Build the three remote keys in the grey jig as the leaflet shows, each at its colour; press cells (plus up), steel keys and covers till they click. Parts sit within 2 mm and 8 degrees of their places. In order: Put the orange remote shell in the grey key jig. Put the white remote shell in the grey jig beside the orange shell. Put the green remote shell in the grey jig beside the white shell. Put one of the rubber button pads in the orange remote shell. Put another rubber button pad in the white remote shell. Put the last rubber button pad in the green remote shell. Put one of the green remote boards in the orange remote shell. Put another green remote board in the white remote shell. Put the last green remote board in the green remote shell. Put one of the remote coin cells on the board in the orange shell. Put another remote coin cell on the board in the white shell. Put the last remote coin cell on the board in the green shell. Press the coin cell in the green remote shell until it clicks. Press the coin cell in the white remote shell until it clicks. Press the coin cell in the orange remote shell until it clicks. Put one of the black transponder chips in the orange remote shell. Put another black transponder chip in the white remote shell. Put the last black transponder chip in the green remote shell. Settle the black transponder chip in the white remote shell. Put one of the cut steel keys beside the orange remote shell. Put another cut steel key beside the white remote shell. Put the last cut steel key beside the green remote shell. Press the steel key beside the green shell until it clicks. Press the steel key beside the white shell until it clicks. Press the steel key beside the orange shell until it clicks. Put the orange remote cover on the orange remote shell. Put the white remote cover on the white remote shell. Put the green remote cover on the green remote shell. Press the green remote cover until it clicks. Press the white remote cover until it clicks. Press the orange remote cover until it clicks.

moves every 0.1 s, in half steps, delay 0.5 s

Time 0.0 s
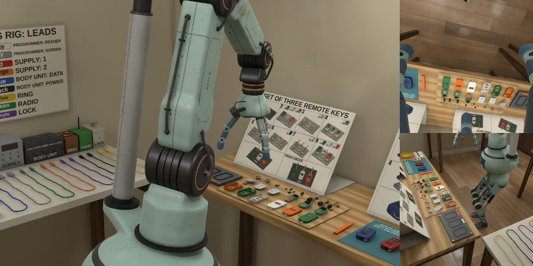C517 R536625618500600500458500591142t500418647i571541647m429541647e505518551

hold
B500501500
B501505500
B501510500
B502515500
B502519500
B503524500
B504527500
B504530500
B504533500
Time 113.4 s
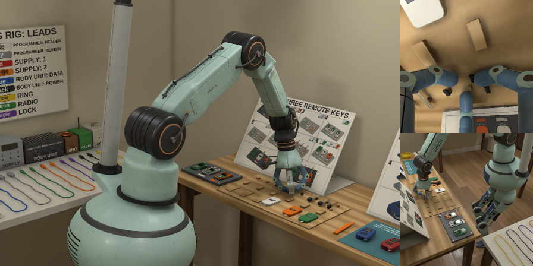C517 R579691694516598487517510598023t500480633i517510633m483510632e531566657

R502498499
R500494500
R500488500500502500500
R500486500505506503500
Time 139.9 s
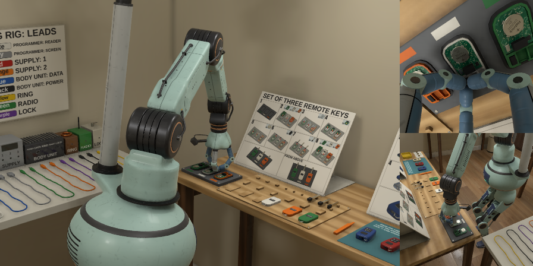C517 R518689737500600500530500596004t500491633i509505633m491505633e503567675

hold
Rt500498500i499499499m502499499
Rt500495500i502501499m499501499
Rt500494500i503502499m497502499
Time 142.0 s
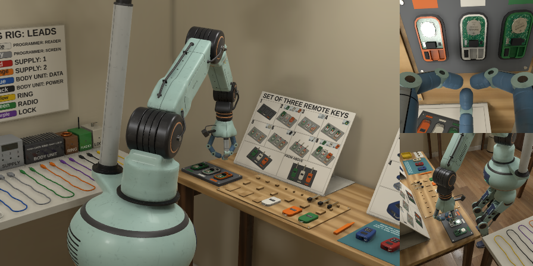C517 R523680742500600500479500598011t500486632i512507632m488507632e504565674

R531500472
R551500452
R570500434
R583500421
R589498416
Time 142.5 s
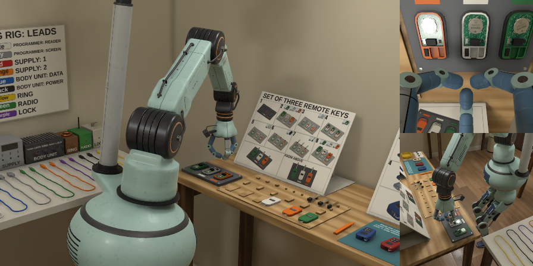C517 R523680742500600500478500597012t500486632i512507632m488507632e504566674

R592498413
R592500413
R590500415
R592500413
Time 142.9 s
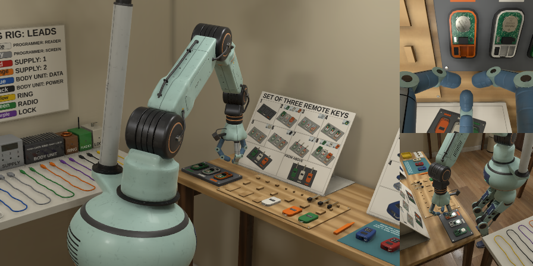C517 R531680734500600501478499598018t500484632i515508632m485509632e510562669

R591502412
R592504413
R590506415
R589510416
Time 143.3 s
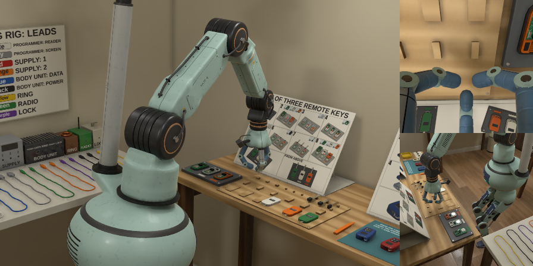C517 R553680714499600501478499597018t500484632i515508632m485509632e520557659

R575514427
R559516443
R536518468
R514518486
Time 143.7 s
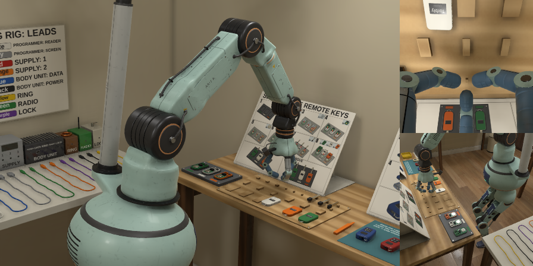C517 R572680694499600501478499597018t500484632i515508632m485509632e530556649

R503510497499500498500
hold
hold
R500500500
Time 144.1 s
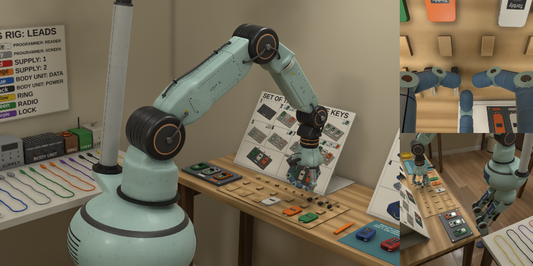C517 R589683679499600501478499598018t500484632i515508632m485509632e538559642

R500502500
R500508500
R500516500500498500500
R500518500
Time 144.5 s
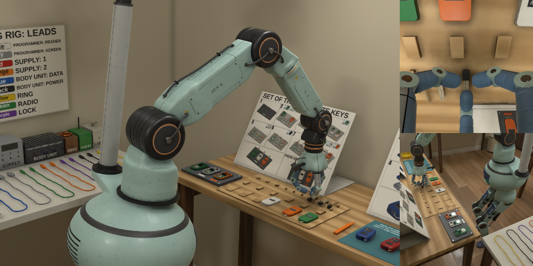C517 R591685677500600500478500598018t500484632i515508632m485509632e540561641

R500516500
R501510502
R500506500
R500504500
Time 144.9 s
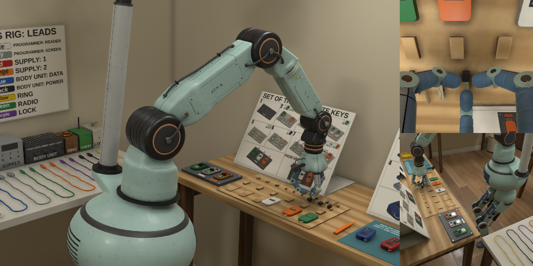C517 R591686677500600500478500597018t500484632i515508632m485509632e540562642

hold
hold
hold
Rt500505500i496498500m504498500
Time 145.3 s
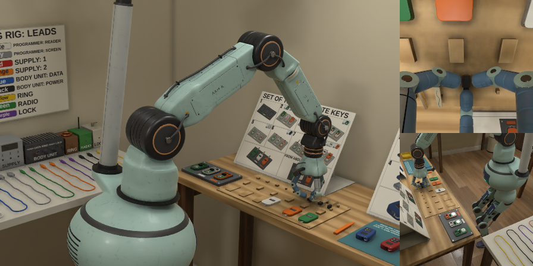C517 R591689677500600500477500597018t500484632i515508632m485509632e541564642

hold
Ri496498500m504498500
Rt500504500i496498500m504497500
Rt500501500i498499499m502499499
Rt500502498i496498497m504498497
R500498500
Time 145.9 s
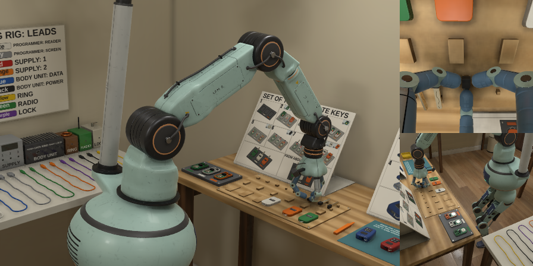C517 R591690677500600500477500597016t500484632i514508632m486508632e541564642

R500490500
R489480509
R466470525
R442470546
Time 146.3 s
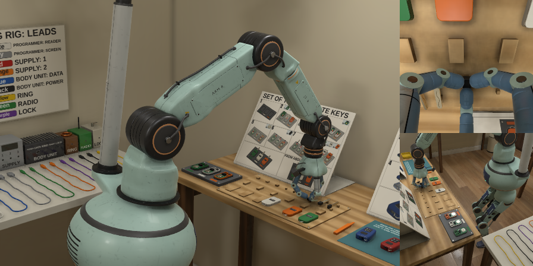C517 R591689677500600500477500597011t500488633i512507633m488507633e541564642

R420476564
R408484571
R405490574
R405494574
